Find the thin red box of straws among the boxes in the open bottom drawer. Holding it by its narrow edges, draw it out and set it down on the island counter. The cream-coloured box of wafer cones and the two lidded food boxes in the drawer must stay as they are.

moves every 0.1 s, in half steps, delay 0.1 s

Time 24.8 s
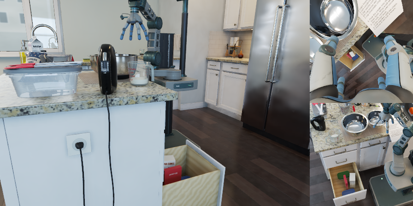C516 R465487624500600500591500542161t500407658i593500658m500593658r407500658e499458677

hold
Ri503500499r497500499
Ri511500495r489500495
Ri518500490r482500490
Ri523500486r477500486
Ri515500490r485500490
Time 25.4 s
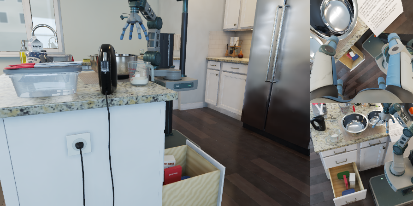C516 R465487624500600500591500542161t500407658i605500652m500593658r395500652e499458677

Ri514500490r486500490
Ri509500492r491500492
hold
Rt500501500m500499500
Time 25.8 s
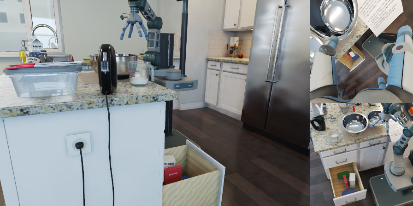C516 R465487624500600500591500542161t500407658i622500640m500593658r378500640e499458677

R504500497500502500500t500505500m500495500
R508500493500504500500
R519502483500508500500t500504500m500496500
R531504474500512500500t500504500m500496500
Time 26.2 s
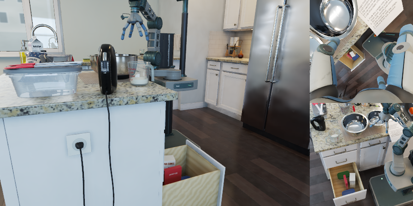C516 R466487623500600500592500540158t500411658i624500638m500589658r376500638e499458677

R545506463500518500500t500504501i499500500m500494502r501500500
R557506451500522500500t500512503i497500503m500482504r503500503
R571508438500528500500t500503501i499500500m500495501r501500500
R581510428498532499500t500508501i495500504m500488502r505500504
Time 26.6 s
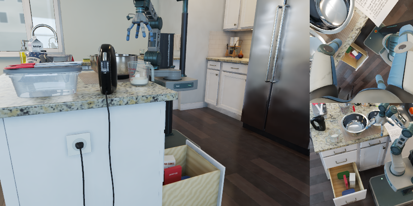C516 R477488615499600500597500526139t500420660i623500639m500578660r377500639e499458674

R590510424499536497500t500498499i501500499m500503499r499500499
R594510422501538498500t500494498i502500498m500509497r498500498
R593514419500538500500
R590518420498540499500
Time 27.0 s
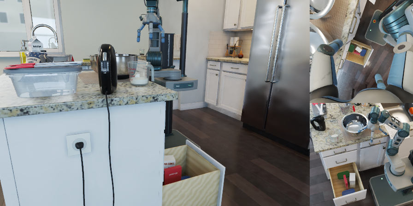C516 R496491599499600501600501499144t500417658i623500639m500580659r377500639e501458664

R584526423499544497500m500503499
R577536423499548497500e513496439
R566550427499552497500
R557562431498556499500
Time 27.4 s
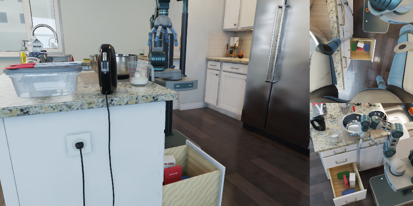C516 R514497582499600501594501465151t500415658i624500638m500585658r376500638e504458650

R547576432498562499500
R538588436498566499500
R528594440498568499500
R525596443497568501500
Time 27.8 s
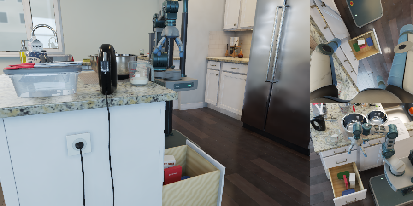C516 R524514569500600501568501427152t500415658i624500638m500585658r376500638e509458639

R526598441498570499500
R524602440498572499500
R523604442497570501500
R521602445496570503500
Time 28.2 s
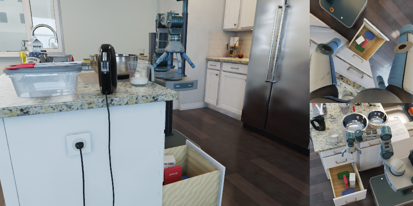C516 R530535556500600501522501403152t500415658i624500638m500585658r376500638e514459627

R517602448497570505500
R514602455500570509500
R510602462502568513500
R506600469505568516500
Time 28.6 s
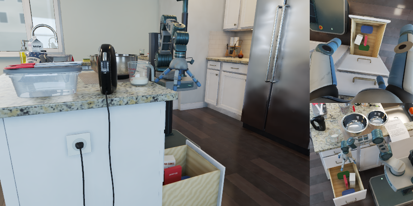C516 R534557546495600503471501404152t500415658i624500638m500585658r376500638e522463611

R502598476507566520500
R495596484512562523500
R492588489516556520500
R492578493518550517500
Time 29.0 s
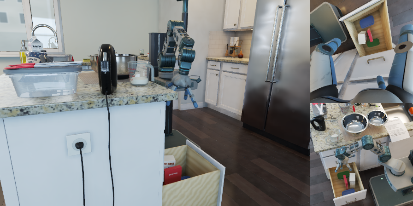C516 R534578542484597516430501429152t500415658i624500638m500585658r376500638e532473593

R493564496516542513500
R493550496512532511500
R495536497510522508500
R496524498507514504500
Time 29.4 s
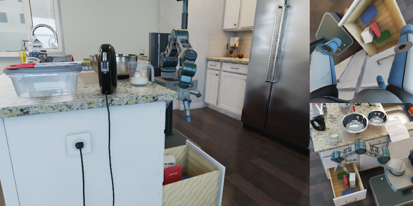C516 R533590541482593532412500452152t500415658i624500638m500585658r376500638e537487579

R498512499
R498504499500502500500
hold
hold
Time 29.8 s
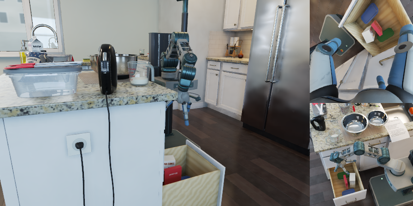C516 R532593541483592535410500456152t500415658i624500638m500585658r376500638e537491576

hold
R500504500
R500512500e496514503
R500522500e496524503
R499528502e499530502
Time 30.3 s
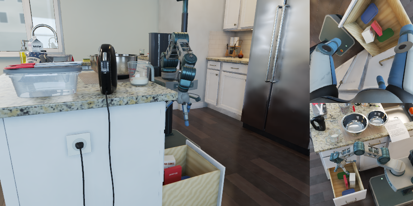C516 R532594541483592535410500456152t500415658i624500638m500585658r376500638e537492576

R502534501e500536500
R502544501e500542500
R500552500e501546498
R500552500e502548496
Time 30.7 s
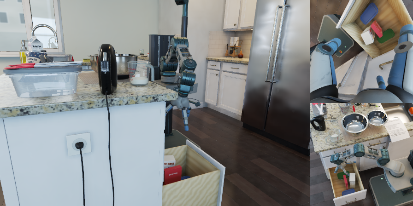C516 R532602541483592535410500456152t500415658i624500638m500585658r376500638e537500576

R500546500e501546498
R500544500e500544500
R500544500e498544499
R500540500e500540500
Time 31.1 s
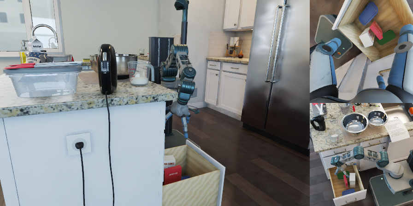C516 R532612541483592535410500456152t500415658i624500638m500585658r376500638e537510576

R500540500e500540500
R500540500e500540500
R500538500e499540502
R500540500e499542502
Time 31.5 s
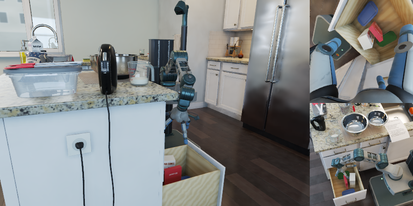C516 R532621541483592535410500456152t500415658i624500638m500585658r376500638e537519576

R500544500e500544500
R500544500e500542500
R500540500e500540500
R500542500e500540500
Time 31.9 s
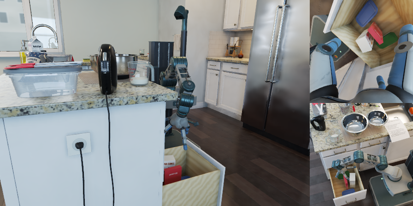C516 R532630541483592535410500456152t500415658i624500638m500585658r376500638e537528576

R500540500e500540500
R500538500e500540500
R500540500e500540500
R500540500e500540500
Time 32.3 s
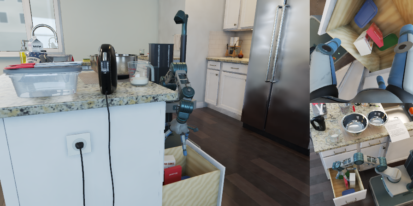C516 R532639541483592535410500456152t500415658i624500638m500585658r376500638e537537576

R500540500e500540500
R500538500e500540500
R500538500e500540500
R500540500e500540500
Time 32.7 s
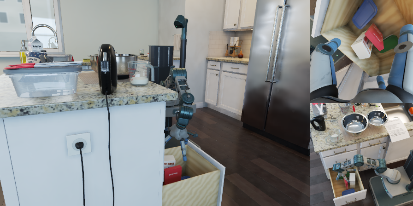C516 R532648541483592535410500456152t500415658i624500638m500585658r376500638e537545576

R500540500e500540500
R500538500e500540500
R500538500e499540502
R500540500e499540502
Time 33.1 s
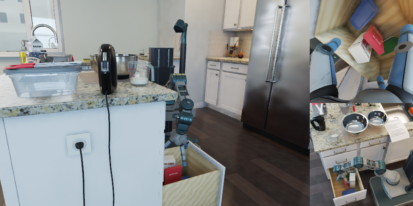C516 R532656541483592535410500456152t500415658i624500638m500585658r376500638e537554576

R500536500e501538503
R500528500e501534503
R500520500e501524503
R500512500e500512500
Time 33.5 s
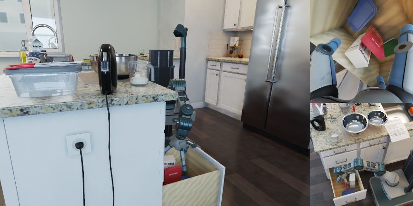C516 R532664541483592535410500456152t500415658i624500638m500585658r376500638e537562577

hold
hold
hold
hold
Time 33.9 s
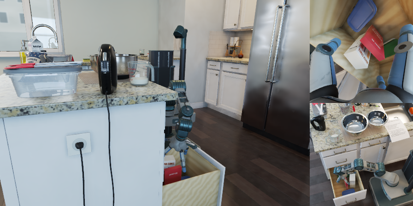C516 R532665541483592535410500456152t500415658i624500638m500585658r376500638e537564577

R499508497t500505500m500495500
R498516495502502501500
R498532487504502502500
R497544480505502503500t500502500m500499500
R495556479507502504500t500506501i498500502m500491502r502500502
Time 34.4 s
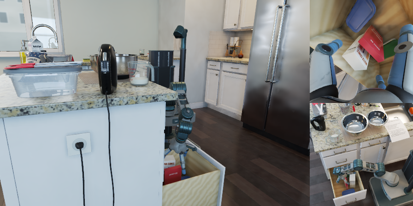C516 R532668540483591537410500457142t500419658i624500638m500580658r376500638e538568574

R494564478507500504500t500503500i501500500m500497500r499500500
R496564482505500503500t500507501i498500502m500489501r502500502
R498558487504500505500t500498499i501500499m500503499r499500499
R498546495t500498499m500503499
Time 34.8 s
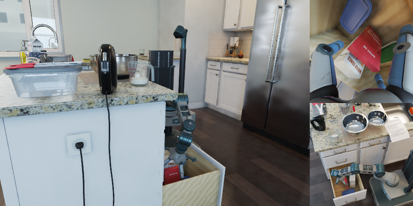C516 R531681536481589542409501458132t500424658i624500639m500575659r377500639e541585568

R501538498t500497499
R498524499500500500500
R501514498
hold
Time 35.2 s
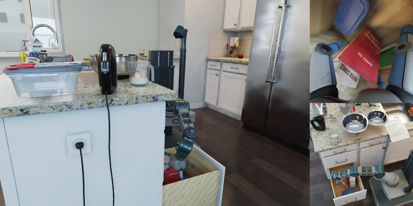C516 R531689535480588543409500458136t500422657i624500638m500577658r376500638e543595567

R500502500
hold
hold
Rt500506500m500494500
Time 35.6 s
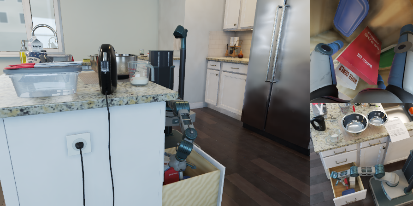C516 R531690535480588543409500458136t500422657i624500638m500578658r376500638e543596567

Rt500512500m500488500
Rt500512500m500488500
Rt500512500m500488500
Rt500501500m500499500
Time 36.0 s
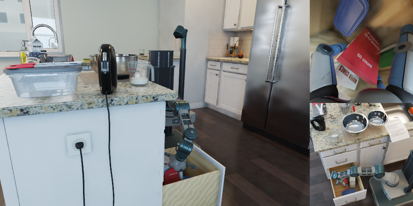C516 R531690535480588543409500458117t500433657i624500638m500569658r376500638e543596567

Rt500506500i498500502m500491500r502500502
Rt500511500i493500506m500481500r507500506
Rt500516500m500474499
Ri493500506r507500506
Rt500517499i493500505m500474498r507500505
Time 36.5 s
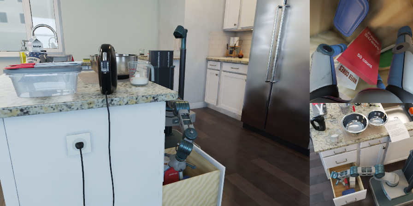C516 R531690535480588543409500458114t500434657i619500642m500567658r381500642e543596567

Ri493500505r507500505
Ri493500505r507500505
Ri493500505r507500505
Ri493500505r507500505
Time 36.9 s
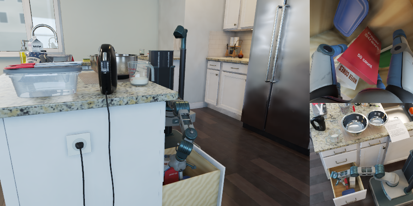C516 R531690535480588543409500458112t500436657i612500648m500567658r388500648e543596567

R500496500
R501490498r504500502e500494500
R501484498i500500499r501500500e500488500
R500478500e498478499
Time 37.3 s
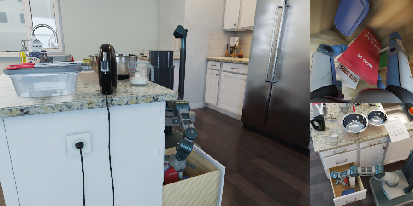C516 R531689535480588543409500458112t500436657i605500653m500567658r393500652e543595567

R499470502i500500499r503500502
R500464500i495500503r506500503e500466500
R500478500i492500504e501480498
R500470500e501474498
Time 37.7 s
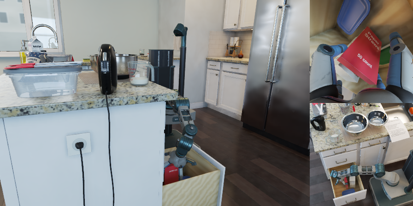C516 R531683535480588543409500458112t500436657i604500652m500567658r396500653e543589567

R500468500i497500502r503500501e501470498
R500468500i498500501r503500501e501468498
R500464500e500464500
R500458500
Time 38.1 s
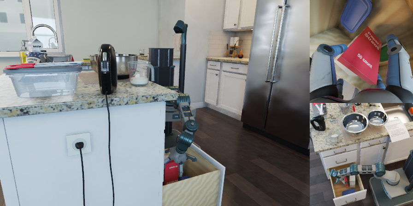C516 R531677535480588543409500458112t500436657i598500656m500567658r401500655e543583567

hold
Re501496498
R500490500e501490498
R500468500e501470498
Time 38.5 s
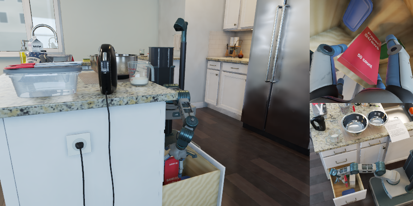C516 R531672535480588543409500458112t500436657i597500656m500567658r403500656e543578567

R500468500e501468498
R500464500e501464498
R500462500e500462500
R500460500e498462499
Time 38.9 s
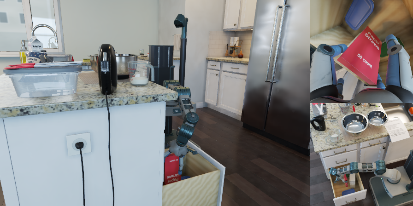C516 R531665535480588543409500458112t500436657i597500656m500567658r403500656e543571567

R500460500e500460500
R500462500e501462498
R502456501e500458500
R500472500e500474500
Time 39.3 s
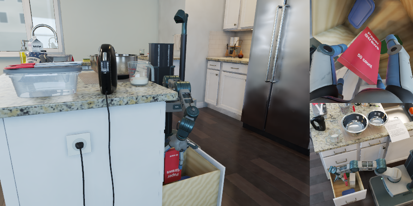C516 R531657535480588543409500458112t500436657i597500656m500567658r403500656e543563567

R500484500e500486500
R500484500e501484498
R499470502e500470500
Re498480499
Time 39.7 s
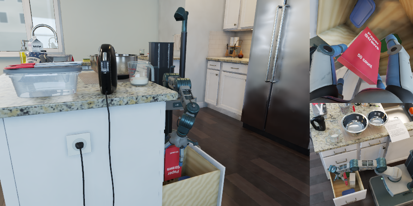C516 R531651535480588543409500458112t500436657i597500656m500567658r403500656e543558567

R500480500e500480500
R500472500e501472498
R502470501e501472498
R500482500e500482500
